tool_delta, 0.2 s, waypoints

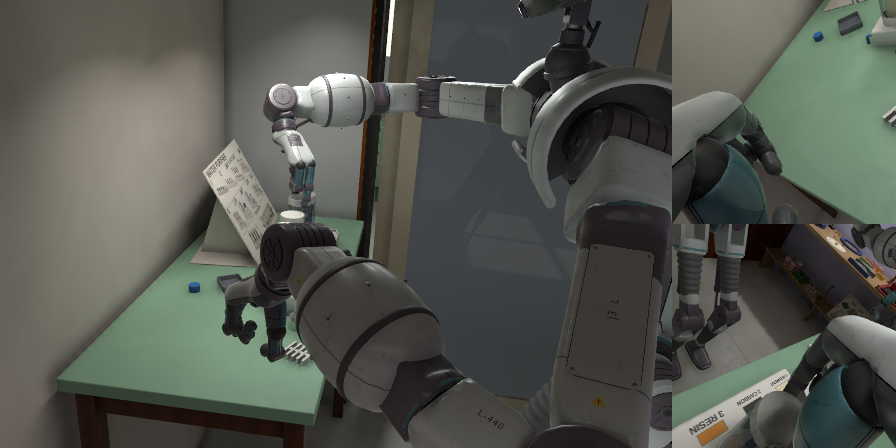R -69 444 1403, 1 100 -1, 39 -1 -92, 33, tips 22 22 153, 21 94 155, 9 56 78. L -106 528 809, 0 100 0, 74 0 -67, 18, tips 24 -31 133, 25 -86 136, 9 -54 93. Base. Camera 663, 2 34 94, 100 -6 0

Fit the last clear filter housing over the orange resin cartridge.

R499501503501501467485t503530493i504471493m500500501 L500500501500500500501t500500500i500501499m500500500 B500500500
